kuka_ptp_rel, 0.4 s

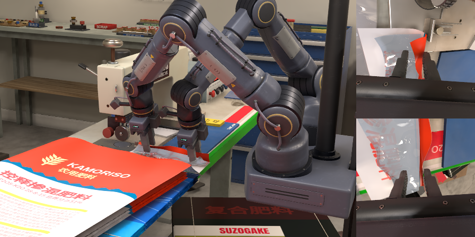R joints -64 64 -16 90 -11 63 60, 333 86 23, 0 -38 -92, 0 -92 38, 29. L joints 6 43 17 98 -19 42 20, 484 91 36, 0 -33 -94, 0 -94 33, 26. Torso joints 429. Base. Camera -225 1556 586, 37 -89 -28, -92 -39 2

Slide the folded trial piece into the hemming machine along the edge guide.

R: PTP_REL {A1 -1.66, A2 4.70, A3 -0.61, A4 -6.17, A5 -0.65, A6 7.91, A7 1.25}
L: PTP_REL {A1 10.08, A2 0.94, A3 6.62, A4 0.36, A5 5.84, A6 -0.96, A7 -9.64}
L: GRIP(25.5)
